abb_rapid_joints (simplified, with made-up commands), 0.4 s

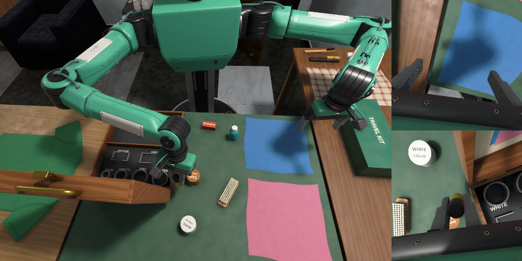R joints 97 26 -97 93 -100 85 -93, 661 -96 116, 26 -9 -96, -34 -94 0, 21. L joints 89 70 -78 112 94 -100 41, 511 395 152, -1 0 -100, 0 -100 0, 110. Torso joints 518. Base. Camera 908 -3 767, -56 -3 -83, 3 100 -6
T_ROB_R: MoveAbsJ [97.1,26.2,-96.6,92.8,-99.9,84.9,-92.9], v10, fine, tool0;
T_ROB_R: g_MoveTo 21.4;
T_ROB_L: MoveAbsJ [88.7,70.4,-78.4,111.6,93.7,-99.9,41.4], v10, fine, tool0;
T_ROB_L: g_MoveTo 110.0;
Set_torso [517.9];
Set_base [0.0,0.0,0.0];

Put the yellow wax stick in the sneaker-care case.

T_ROB_R: MoveAbsJ [97.8,42.5,-97.1,105.2,-100.4,86.9,-89.4], v400, fine, tool0;
T_ROB_R: g_MoveTo 15.6;
T_ROB_L: MoveAbsJ [88.6,70.4,-78.4,111.6,93.6,-99.9,41.4], v10, fine, tool0;
